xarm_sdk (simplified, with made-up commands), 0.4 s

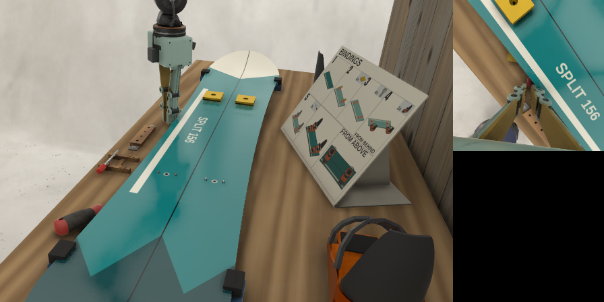R 366 -772 -1, 1 -1 -100, -72 -70 0, 12. Base. Camera -760 -1088 483, 88 11 -46, 15 -99 7
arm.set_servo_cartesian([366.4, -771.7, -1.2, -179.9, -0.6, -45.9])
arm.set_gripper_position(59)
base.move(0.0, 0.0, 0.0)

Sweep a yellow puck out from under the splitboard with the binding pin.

arm.set_servo_cartesian([373.1, -771.7, -0.5, -180.1, 0.1, -35.6])
arm.set_gripper_position(0)
